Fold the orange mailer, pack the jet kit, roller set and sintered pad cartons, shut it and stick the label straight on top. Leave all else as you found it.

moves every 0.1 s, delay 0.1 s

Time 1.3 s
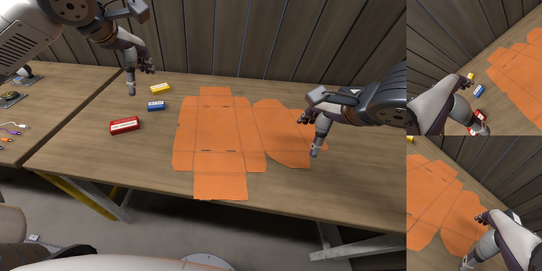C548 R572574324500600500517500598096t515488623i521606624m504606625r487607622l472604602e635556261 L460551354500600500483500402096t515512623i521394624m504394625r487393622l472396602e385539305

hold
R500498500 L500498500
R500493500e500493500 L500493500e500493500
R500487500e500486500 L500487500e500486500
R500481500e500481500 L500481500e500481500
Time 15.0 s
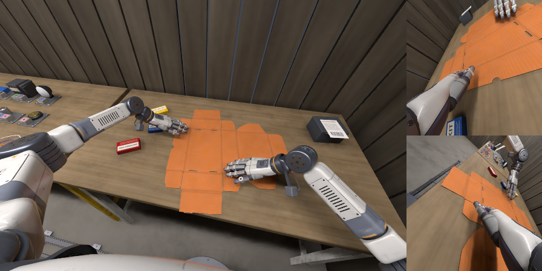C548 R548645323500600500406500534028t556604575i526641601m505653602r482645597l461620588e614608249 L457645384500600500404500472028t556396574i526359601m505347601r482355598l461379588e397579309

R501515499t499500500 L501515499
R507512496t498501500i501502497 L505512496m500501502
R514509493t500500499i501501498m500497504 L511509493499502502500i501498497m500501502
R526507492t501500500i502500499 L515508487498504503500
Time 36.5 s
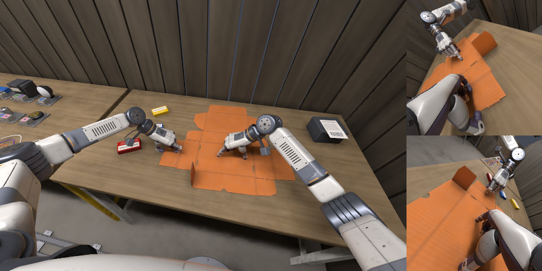C548 R532640353499600501401498513072t515486622i515602625m506544575r490540567l479539560e594604282 L464643360506600500401506513031t516486608i516423607m506457574r490460566l478461559e391579304

Rt502506501 L511475500t500497498
L516474499t499495498
L522476498
L527481497t499495497e506493509
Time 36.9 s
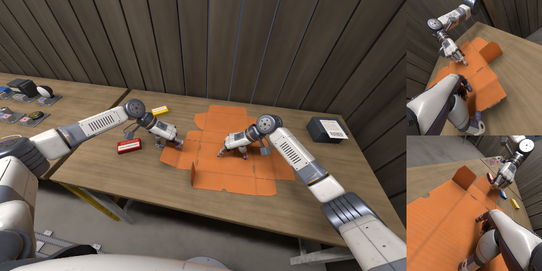C548 R533640353499600501401499513070t516487622i515602625m506544575r490540567l479539560e594604282 L468632360506600500401506512032t516486608i516423607m506457574r490460566l478461559e391576305

L530485497t499494497
L533493496
L534500496
L532507497
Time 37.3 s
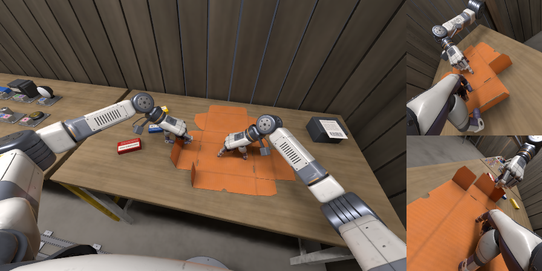C547 R532640353499600501401499513070t515488622i515602625m506544575r490540567l479539560e594604282 L480626359507600500401506513025t516480605i516423607m506457574r490460566l478461559e395575310

L528511498t499502500
L517510499t499503501
Rt501504501 L506505501t499505501
L498493502t500506502
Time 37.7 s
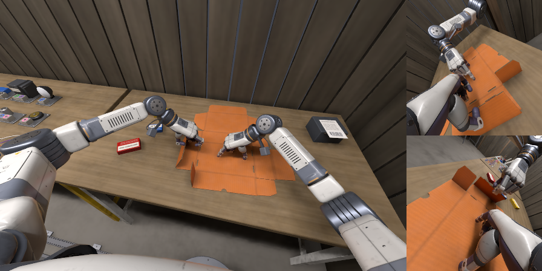C547 R532640353499600501401499513070t516488622i515602625m506544575r490540567l479539560e594604282 L488628357507600500401507513025t515479605i516423607m506457574r490460566l478461559e399577313

L495482503t500506501
L495475502t500504501e494487501
L496475501t501501500e494486501
L497485502
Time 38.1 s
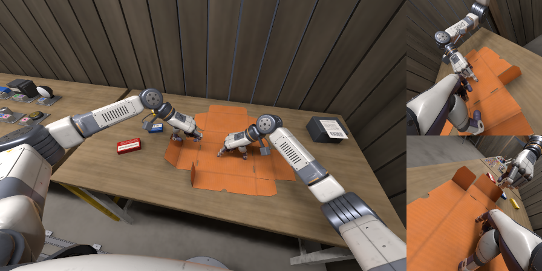C548 R532640353499600501401499513070t516488622i515601625m506544575r490540567l479539560e594604282 L486618357507600500401507513030t515485607i516423607m506457574r490460566l478461559e397572312

L500496502t501499500
hold
Rt500504501
Rt500505501
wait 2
L501502502
hold
Ri500490502
Rt499504501
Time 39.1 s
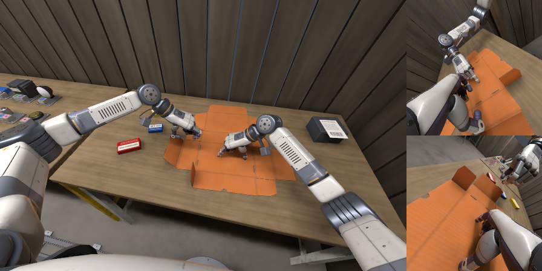C548 R532640353499600501401499513070t515488622i515601625m506544575r490540567l479539560e594604282 L486617357507600500401507513029t516484607i516423607m506457574r490460566l478461559e397571313

hold
hold
hold
hold
hold
hold
Ri501490502
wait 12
L502501524501498500500
L504502545502495500500
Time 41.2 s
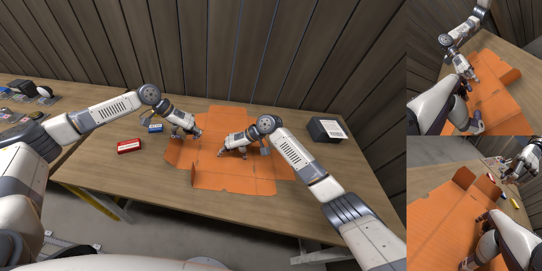C547 R533640353499600501401499513070t515488623i515601625m506544575r490540567l479539560e594604282 L486617361507600501401507512029t516484607i516423607m506457574r490460566l478461559e398572314

L504508552503494500500
L502517549504494500500
L498530538504494500500
Rt499504500 L496542529504494500500e514513503
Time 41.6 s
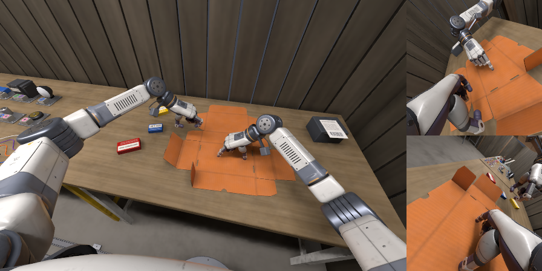C548 R532640353499600501401499513070t515488623i515601625m506544575r490540567l479539560e594604282 L486623380507600506400507503029t516484607i516423607m506457574r490460566l478461559e408575319

L497549522504494500500e512516500
L500549516504494500500e511519498
L502538509
L502524503
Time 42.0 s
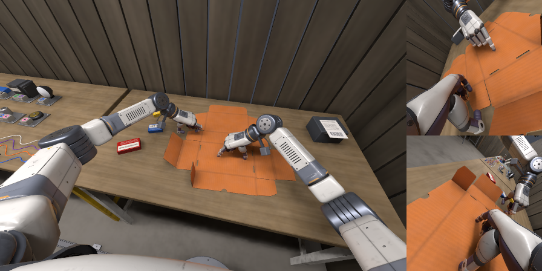C548 R532640353499600501401499513070t515488622i515602625m506544575r490540567l479539560e594604282 L486641387506599511400507496029t516484607i516423607m506457574r490460566l478461559e413580319

L504511501
L507504501
L508503501
L507503501
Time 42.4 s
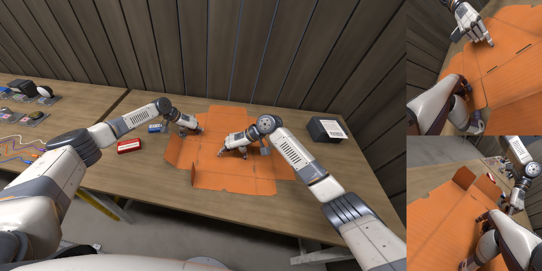C547 R532640353499600501401499513070t515488622i515602625m506544575r490540567l479539560e594604282 L488644387506599511400507496030t516484607i516423607m506457574r490460566l478461559e415583319

L506503501
hold
Rt499505501 L504499500t500498499
L504494500t499498499
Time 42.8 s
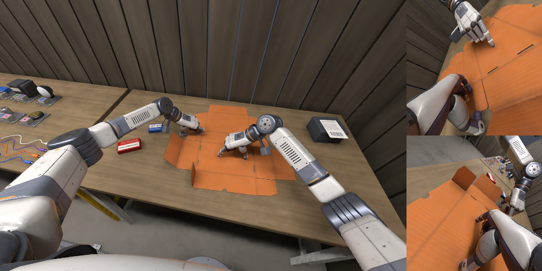C547 R533640353499600501401499513070t515488622i515602625m506544575r490540567l479539560e594604282 L489644387506599511400506496031t516486608i516423607m506457574r490460566l478461559e416583319

L506485501
L510478500t500497498
L514475500
L517477499
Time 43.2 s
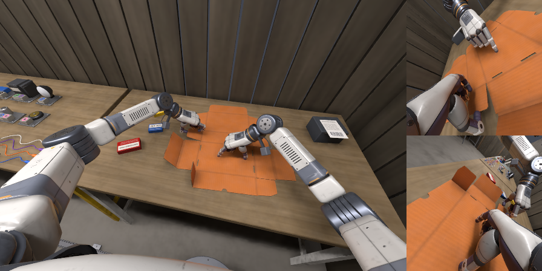C547 R533640353499600501401499513070t515487622i515601625m506544575r490540567l479539560e594604282 L491635387506599512400507496030t515485607i516423607m506457574r490460566l478461559e415579320

L521481499t501497498
L522486498e507491506
L516493499t501498499
L505500501499500499500
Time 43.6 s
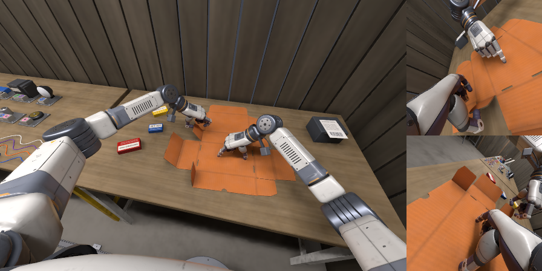C547 R532640353499600501401499513070t515488622i515601625m506544575r490540567l479539560e594604282 L497628386506599512400507496027t515482606i516423607m506457574r490460566l478461559e417576323

L491497504500500494500
L479494506500500489500t501501500
L471509508500500492500t500502500
L471531506t500502501
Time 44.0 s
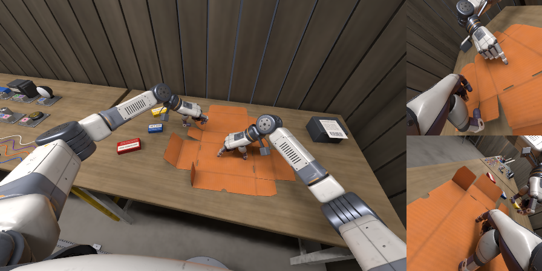C547 R533640353499600501401499513070t515488622i515602625m506544575r490540567l479539560e594604282 L490628387516598512402517497027t516482606i516423607m506457574r490460566l478461559e411579319

L482538504
Ri502490503 L496534503
L510522501
L518510499e509502504
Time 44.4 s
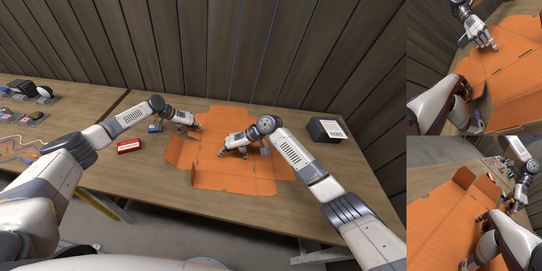C548 R533640353499600501401499514070t515488622i515601625m506544575r490540567l479539560e594604282 L487641388517598511402517497029t516483607i516423607m506457574r490460566l478461559e414585317

Rt498504501i501490502 L520500499500500500500e507497505
Ri501491502 L521492499
L523481499
Ri501492502 L526474499
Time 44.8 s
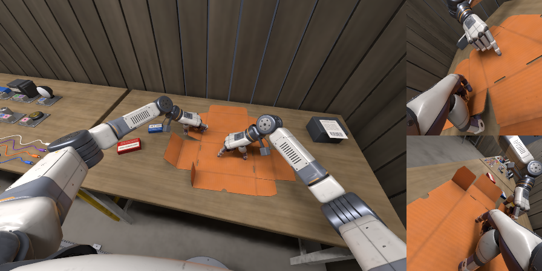C548 R532640353499600501401498514070t515487622i515601625m506544575r490540567l479539560e594604282 L496637386517598512402517497029t516484607i516423607m506457574r490460566l478461559e416583319

Rt498506501 L533478497
Rt498505501 L538488496t499500500
Rt498505500 L540501497
L539513497e526503507
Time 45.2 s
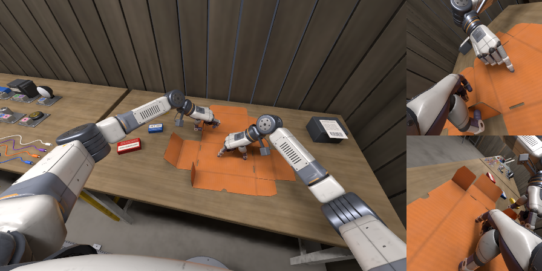C548 R533640353499600501401499514070t515488622i515601625m506544575r490540567l479539560e594604282 L511631384517598512402517497029t516484607i516423607m506457574r490460566l478461559e424581323

Rt498505501 L533526497
L525532499t500500499
Ri501492502 L513524500
L504507501
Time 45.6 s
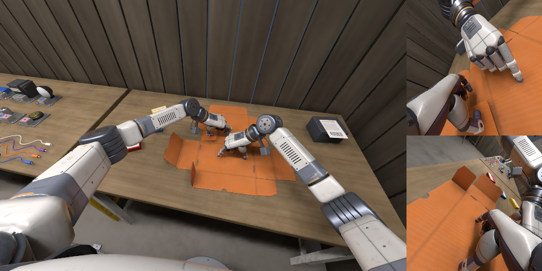C548 R532640353499600501401499514070t515487622i515601625m506544575r490540567l479539560e594604282 L522640383517598511402517497029t516484607i516423607m506457574r490460566l478461559e432584324

Ri501493501 L497487502
L492473503
L486468504
L481470505
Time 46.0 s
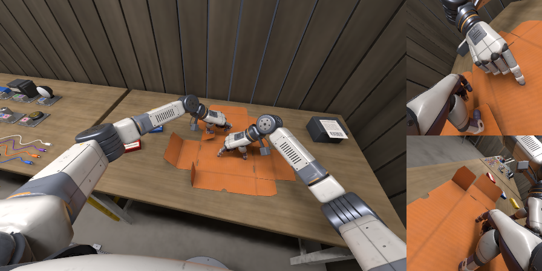C548 R532640353499600501401499514070t515488622i515602624m506544575r490540567l479539560e594604282 L519631383517598512402517497029t516483607i516423607m506457574r490460566l478461559e428581324

Ri501491502 L477473505t500501500e479484501
Rt498504500 L476477505
Ri501490502 L484488504
Ri501490503
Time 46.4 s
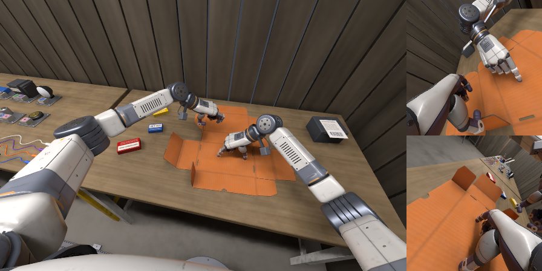C547 R533640353499600501401499514070t515488622i515602624m506544575r490540567l479539560e594604282 L510621385517598512402517497029t516484607i516423607m506457574r490460566l478461559e421576324

Rt498506501 L501502502
hold
Ri501490502
hold
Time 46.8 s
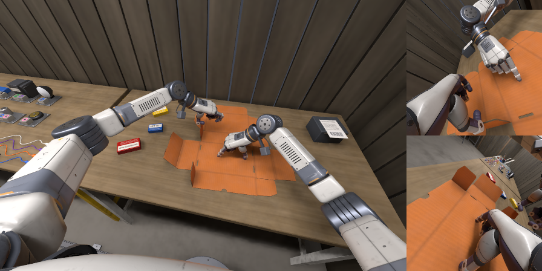C548 R533640353499600501401499514070t515488622i515601625m506544575r490540567l479539560e594604282 L510621384517598512402517497029t516484607i516423607m506457574r490460566l478461559e421576324

hold
hold
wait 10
R504499495t498509503i501489503 L503495490499502502500t500502503i499496505
R506485490499500500500t500517501i500483497 L506490478498504503500t500507511i499488516
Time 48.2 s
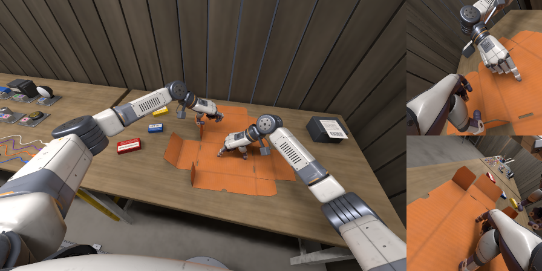C548 R533640352499600500401499514065t514491623i515599626m506544575r490540567l479539560e595604281 L510620382516598511401516498030t516484607i516422609m506457574r490460566l478461559e420575324

R510474486t502518494i500488495 L508493471498504504500t500516517i499478517
R513473482500500501500t501512493i499495492 L510500469498503504500t497524512i501477509
R518482478500500501500t501510486i500493484 L511508469497504504500t499520505
R522492476t501511492i500493494r500500499 L511513471497504504500t501511500i501495499e501500500
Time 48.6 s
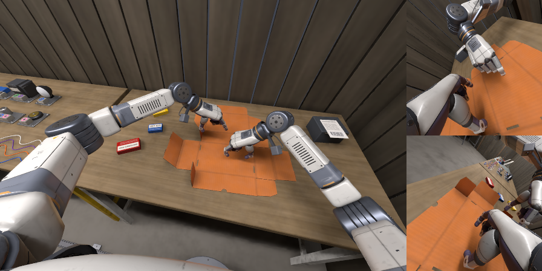C548 R538630344498600501401498514038t515510616i515583617m506544575r490540567l479539560e602603276 L514619369511599507401511503066t514507624i515396624m506457574r490460566l478461559e418575323

R525498476500500501500t501514499i502486495m500500497r500500497l500501498 L511515472498504504500t501504500
R526500475t500501497i501499496m500500499r500501500l500501500 L511515473498504504500t501502500
R526501474500499501500t499501497i500498498r500501500l500501500 L510520475497504504500
R526502475499499502500t500508494i500494498m500500498r500501498l500500498 L507525481497504504500t500501500
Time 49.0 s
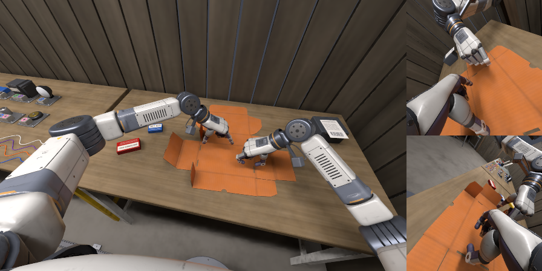C548 R548629334497600501401497514025t516519612i517574610m506544573r490540565l479539559e610603267 L518625358506600504400505508072t515512623i516394624m506457574r490460566l478461559e419575323

R526506477t499498500i499502500m500500501r500499500l500499500 L504530490498504504500
R526510479500500501500t501503501i501496497m500500499r500500499l501500499 L502532497498503503500
R526513480500500501500t501493498i500507497m500500502r500500502l500500502 L501526499499502502500
R525515481500500501500 L500518499
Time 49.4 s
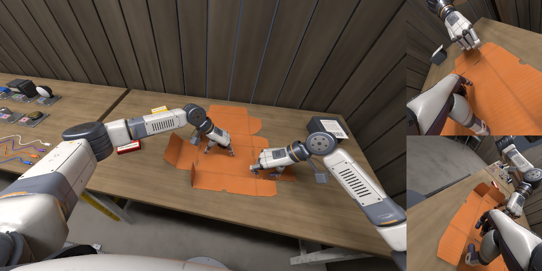C548 R561633323495600501401494513023t516521610i517572608m506544573r490540565l479539558e620601250 L519639354500600500401500513072t515512623i516394624m506457574r490460566l478461559e424581322

R520520484500500501500l500500501 L500514500
R514524488500500501500 L499514500
R507524495t499499500 L498514501t500498501
R500519501 L498514501499500501500
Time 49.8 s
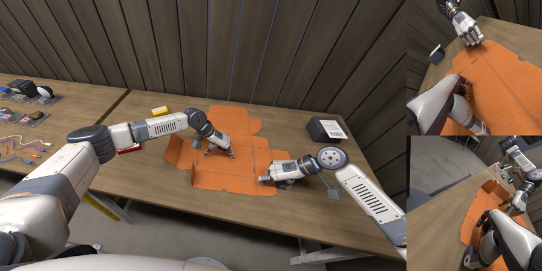C547 R567642318493600501401493513030t516516607i516578607m506544574r490540566l478539559e623601243 L520641355501600501401501513074t515514622i515394624m506457574r490460566l478461559e425583323

R495511503 Lt500497501
R494504503 Lt500496501
R493502503
R493502503
